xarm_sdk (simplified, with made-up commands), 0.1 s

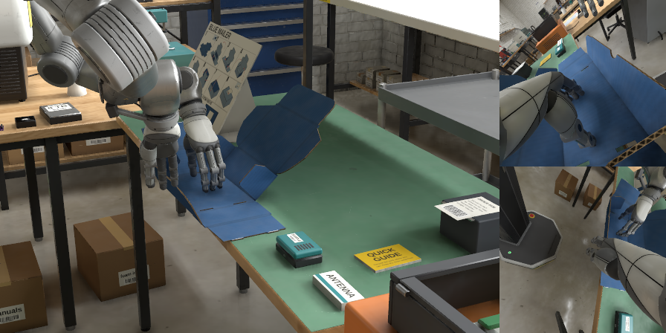R 302 -281 904, -9 -35 -93, 25 90 -36, 40, tips 30 104 101, 29 155 105, 5 166 110, -19 156 105. L 492 37 798, 0 -1 -100, -8 100 -1, 88, tips 10 1 134, 25 -104 136, 7 -103 135, -11 -104 131. Base. Camera -53 -1641 1477, 35 87 -35, 93 -38 -2
right.set_servo_cartesian([302.1, -280.6, 904.0, -158.6, 0.2, 164.3])
right.set_gripper_position(324)
right.move_thumb(30.4, 104.5, 101.3)
right.move_index(28.6, 154.7, 105.0)
right.move_middle(5.1, 165.8, 110.4)
right.move_ring(-18.9, 156.2, 105.3)
left.set_servo_cartesian([491.9, 37.3, 797.9, -179.7, -0.3, -175.3])
left.set_gripper_position(725)
left.move_thumb(10.1, 1.4, 133.6)
left.move_index(24.8, -103.5, 135.6)
left.move_middle(6.6, -102.8, 134.7)
left.move_ring(-11.4, -104.5, 131.3)
base.move(0.0, 0.0, 0.0)

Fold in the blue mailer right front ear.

right.set_servo_cartesian([301.9, -281.1, 878.6, -156.1, 0.0, 166.7])
right.move_thumb(29.9, 103.9, 101.9)
right.move_index(28.7, 154.8, 104.4)
right.move_ring(-19.0, 156.2, 105.3)
left.set_servo_cartesian([491.6, 38.8, 791.7, -180.0, -0.3, -175.3])
left.set_gripper_position(724)
left.move_thumb(10.5, 1.5, 133.6)
left.move_index(24.8, -103.9, 135.0)
left.move_middle(6.3, -103.6, 135.3)
left.move_ring(-11.4, -104.3, 131.3)
